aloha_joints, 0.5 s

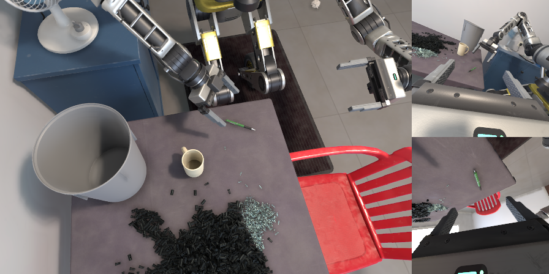R joints -28 128 8 130 138 -7 141, 408 -183 685, 42 57 -71, -80 59 0, 110. L joints 45 31 -20 78 124 -88 124, 483 121 771, -14 -99 -7, -98 13 18, 110. Torso joints 104. Camera 749 -343 1333, -37 10 -92, 27 96 0
[0.777, 0.537, -0.351, 1.369, 2.172, -1.540, 2.162, 1.00, -0.486, 2.239, 0.132, 2.277, 2.407, -0.115, 2.467, 1.00, 0.104]

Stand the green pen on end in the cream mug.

[0.793, 0.541, -0.351, 1.377, 2.177, -1.537, 2.183, 1.00, -0.452, 2.239, 0.130, 2.280, 2.424, -0.140, 2.468, 1.00, 0.062]
